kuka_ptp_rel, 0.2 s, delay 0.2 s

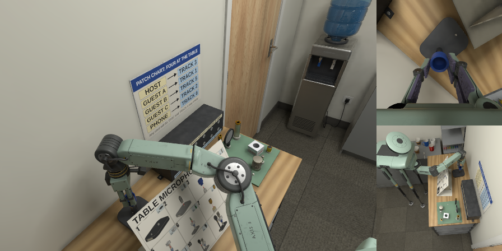R joints 34 120 -90 77 -61 96 163, 777 90 133, 0 0 -100, -89 45 0, 39. Torso joints 602. Base. Camera 266 166 828, 62 -45 -64, -62 -78 -6

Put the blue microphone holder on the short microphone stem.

GRIP(50.0)
